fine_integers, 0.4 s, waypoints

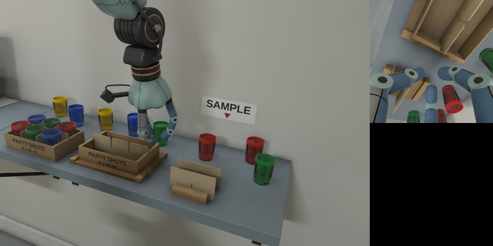R 429 -190 104, 16 -9 -98, 97 -18 17, 22, tips 0 -19 147, 16 9 146, -16 9 147. Base. Camera -172 -366 405, 91 16 -39, 20 -98 5
42901,-18957,10357,22842,18934,969,2192,0,-1905,14670,1636,936,14631,-1650,941,14653,0,0,0

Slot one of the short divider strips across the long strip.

40369,-26460,10247,21745,18126,1529,2217,0,-1914,14669,1652,935,14627,-1604,907,14646,-21,3,0
